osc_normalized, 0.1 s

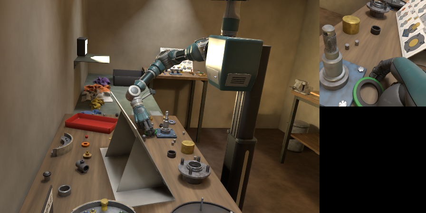R 330 -168 17, -40 2 -92, 1 100 2, 61, tips 14 9 124, 23 85 125, 7 85 125, -10 40 59, -21 39 53. Base. Camera 566 1112 555, -20 -93 -29, -98 18 8

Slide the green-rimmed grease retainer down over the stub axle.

[-0.003, -0.005, 0.056, 0.000, 0.000, 0.000, 0.04, 0.000, 0.000, 0.000, 0.000, 0.000, 0.000, 0.000, 0.000, 0.000, 0.000, 0.000, 0.000, 0.000, 0.000, 0.000, 0.000, 0.000, 0.000]
